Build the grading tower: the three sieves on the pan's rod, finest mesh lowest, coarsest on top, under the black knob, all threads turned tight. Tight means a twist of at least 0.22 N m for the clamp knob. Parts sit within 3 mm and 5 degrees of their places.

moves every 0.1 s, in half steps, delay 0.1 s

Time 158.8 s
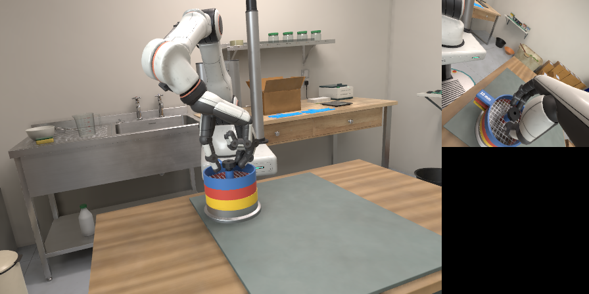C515 R499557438500600500592500540043t521534677i533599678m509599678r486557594l470555584e490466518

R498498499500504500500t500505500i500491500m500496500
R499498502500504500500t500504500i500496500m500495500
R499498502499508502500t500504500i500501500m500497500
R499498502499516502500t500504500
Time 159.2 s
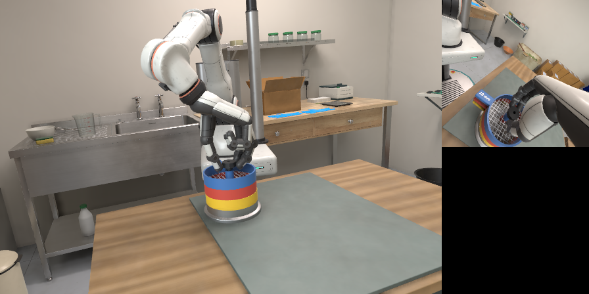C515 R499557438500600501592500538031t522540677i534592678m509592678r486557594l470555584e489466518

R498498504500540500500t500502499i500496499m500500499
R500500504498566499500t501505499i499493499m500499499r500500496l501501497
R499500506497582501500t501507498i499492499m500497499l501501496
R499500506497590501500t502509498m500496499r500500496
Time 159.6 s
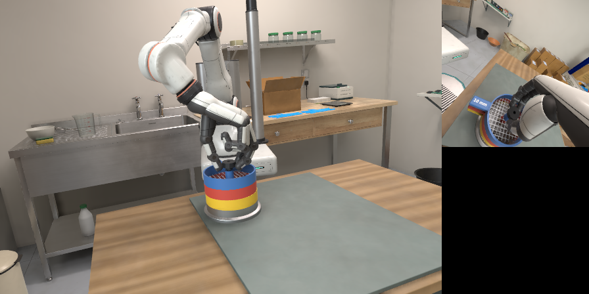C515 R499557438500600501600500510029t521541676i534592678m509591677r486557593l470556584e489462525

R500500504496590500500t503510497i499494498r500500496l501501497
R500500504496586500500r500500496l501501497
R500500504496582500500r500501496l500501497
R502500505497574501500t503510498r500501496l500501497
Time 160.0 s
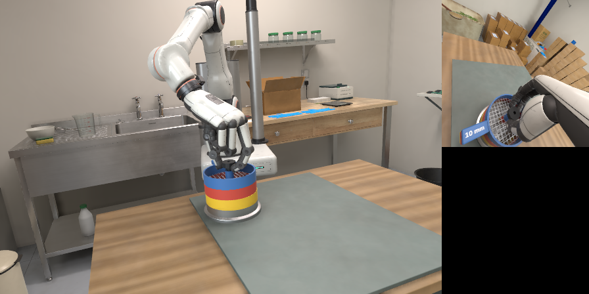C515 R498557438500600502588501453027t520542676i534591678m509590677r486557588l470557579e493455544

R502500505497566501500
R502500505497558503500r500501496l500501497
R503498503497552503500
R503500503499546502500t504509498r500501497l500501497
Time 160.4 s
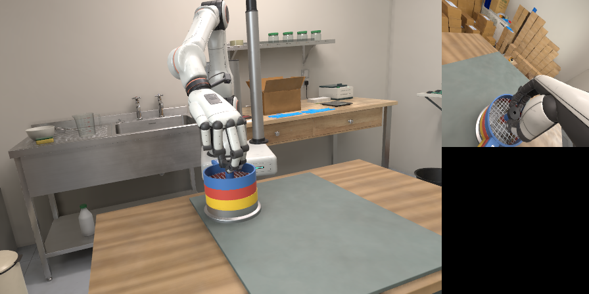C515 R498558439500600501546501411027t520542676i534591678m509590677r486558583l469558575e497453558

R503500503499540502500r499502498
R503500503499536502500
R503500503499532502500
R504500502499530502500
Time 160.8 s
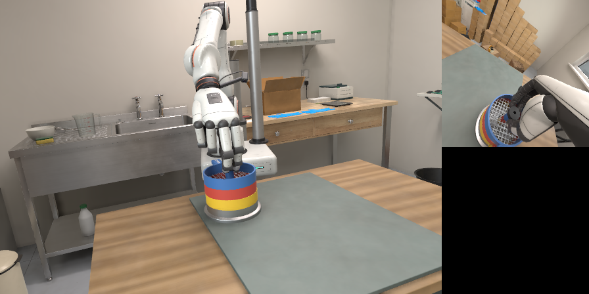C515 R498557439500600501516501401027t521542676i534591678m509590677r486560580l469559572e499452565

R504500502499530502500
R504500502500528500500
R504500502500528500500
R504500502501530503500
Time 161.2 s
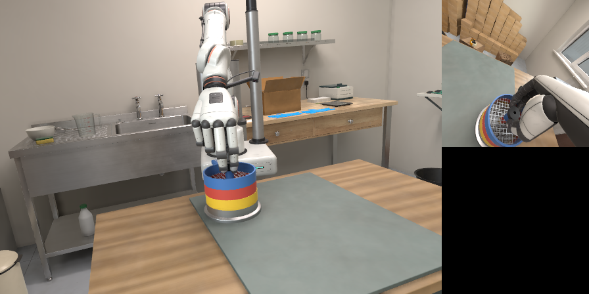C515 R499558439500600500494500400027t521542676i534591678m509590677r485560580l469559572e499452567

R504500502501534503500
R504500502500538500500
R504500502500546500500
R504500500501554503500
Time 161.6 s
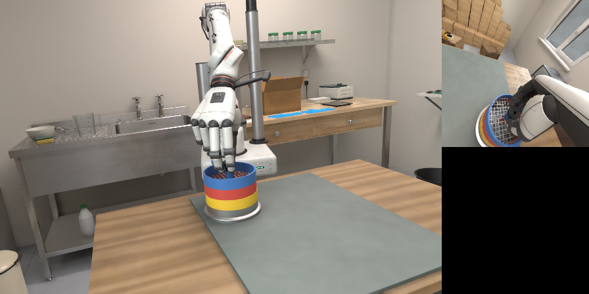C515 R499558439501600500468500405027t520542676i534591678m509590677r485560580l469559572e498452567

R504500500501568503500
R503500499501582503500
R503498497501592503500
R503498497501596503500t505509498r500501499
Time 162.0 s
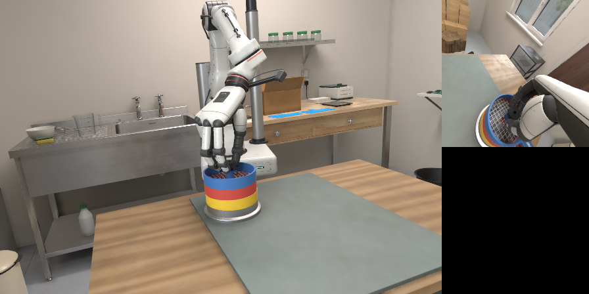C515 R499558439501600500426500433027t521542676i534591678m509590677r485560580l469559572e500453558

R502498496502600501500
R502498495502602501500
R501498494502602501500
R498498495502602501500
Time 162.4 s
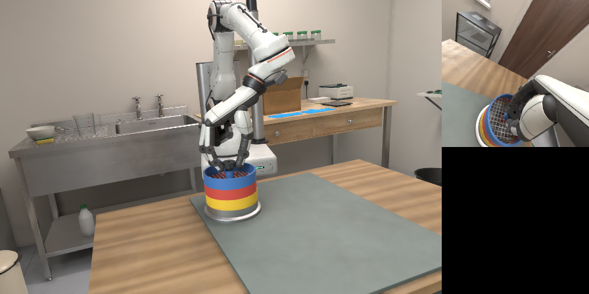C515 R499558439500600499400500502027t521542676i534591678m509590678r486561580l469559572e506457537

R498498495502604501500
R498498495503606499500
R497498497501606498500
R495500498500608500500
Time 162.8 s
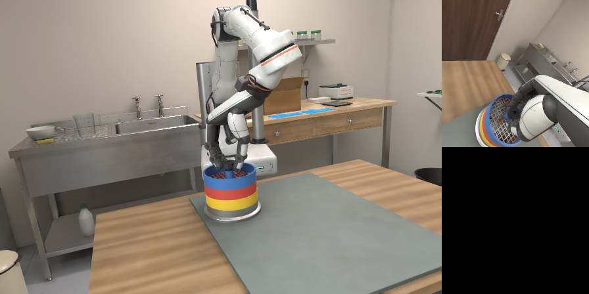C515 R500558438499600500431500572028t521543676i534592678m509591678r486561580l469559572e508467516

R495500498500608500500
R494498499499606497500
R493498501499598497500
R495498502499588497500
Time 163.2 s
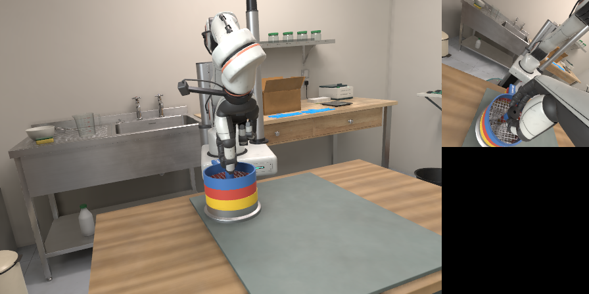C515 R499558438499600500504500600027t522543676i534592678m509591678r486561580l469559572e501474506

R495498502499578497500
R495498502499568497500
R497498503498540499500
R497498503498514499500
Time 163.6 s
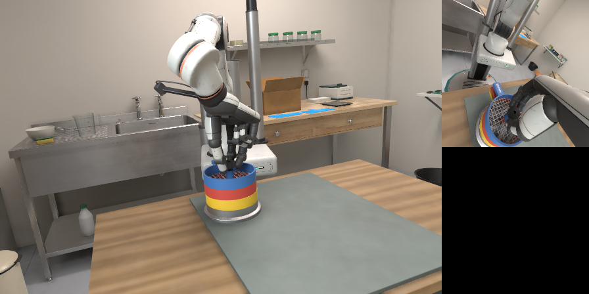C515 R499558438499600501555499584027t523543676i534592678m509591678r486561580l469559572e493473508

hold
Rt502508498i499492498m500496498
Rt501506499i499494499m500497499
R497498503498498499500t500502500i500498500m500499500
